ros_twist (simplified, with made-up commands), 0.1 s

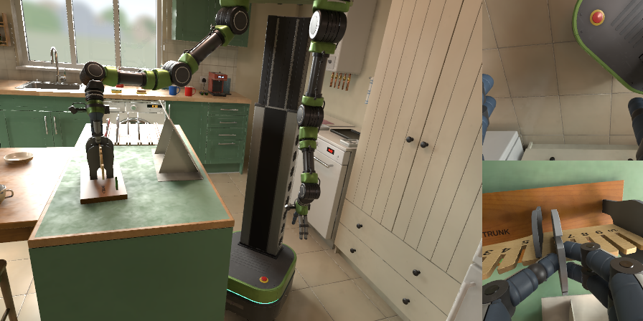R 687 -433 1057, -9 -10 -99, -61 -78 13, 0, tips 0 -10 144, 12 7 146, -12 7 146. L 145 266 628, 8 5 -100, -82 -56 -10, 126, tips 0 75 145, 12 -74 147, -12 -74 147. Base. Camera 1456 514 1427, -86 -39 -34, -44 89 9

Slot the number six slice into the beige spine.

right_twist: {linear: {x: 0.000, y: 0.000, z: 0.000}, angular: {x: 0.00, y: 0.00, z: 0.00}}
right_gripper: {position: 0.001}
right_thumb: {thumb_x: 0.000, thumb_y: -0.011, thumb_z: 0.001}
right_index: {index_x: 0.000, index_y: 0.021, index_z: 0.000}
right_middle: {middle_x: 0.000, middle_y: 0.022, middle_z: 0.001}
left_twist: {linear: {x: 0.000, y: 0.000, z: 0.000}, angular: {x: 0.00, y: 0.00, z: 0.00}}
left_gripper: {position: 0.126}
left_thumb: {thumb_x: 0.000, thumb_y: 0.000, thumb_z: 0.000}
left_index: {index_x: 0.000, index_y: 0.000, index_z: 0.000}
left_middle: {middle_x: 0.000, middle_y: 0.000, middle_z: 0.000}
cmd_vel: {linear: {x: 0.000, y: 0.000}, angular: {z: 0.00}}
